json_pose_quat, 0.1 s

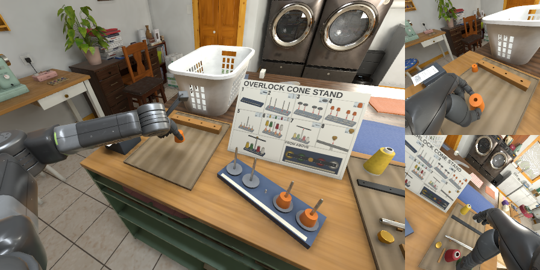R 469 -314 1116, 0 0 -100, 100 0 0, 96, tips 15 -12 123, 21 106 124, 4 106 125, -13 107 122, -28 104 102. L 526 351 935, 42 -22 -88, -47 -88 0, 16, tips 15 -25 124, 16 -68 125, 7 -44 64, -10 -42 57, -22 -41 52. Base. Head 25 35. Camera 116 38 1340, 69 35 -63, 43 -90 -4
{"right": {"position": [0.469, -0.314, 1.116], "rotation": [0.001, 0.707, 0.707, 0.001], "gripper": 0.096, "thumb": [0.015, -0.012, 0.123], "index": [0.021, 0.106, 0.124], "middle": [0.004, 0.106, 0.125], "ring": [-0.013, 0.107, 0.122], "little": [-0.028, 0.104, 0.102]}, "left": {"position": [0.526, 0.351, 0.935], "rotation": [0.059, 0.941, -0.234, 0.236], "gripper": 0.016, "thumb": [0.015, -0.025, 0.124], "index": [0.016, -0.068, 0.125], "middle": [0.007, -0.044, 0.064], "ring": [-0.010, -0.042, 0.057], "little": [-0.022, -0.041, 0.052]}, "base": [0.000, 0.000, 0.000], "head": [0.442, 0.604]}

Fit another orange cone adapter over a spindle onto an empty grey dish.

{"right": {"position": [0.469, -0.314, 1.115], "rotation": [0.000, 0.707, 0.707, 0.001]}, "left": {"position": [0.523, 0.299, 0.952], "rotation": [0.072, 0.926, -0.290, 0.232], "gripper": 0.001, "thumb": [0.016, -0.035, 0.122], "index": [0.017, -0.058, 0.123], "middle": [0.007, -0.044, 0.063], "ring": [-0.010, -0.042, 0.056], "little": [-0.021, -0.040, 0.052]}}
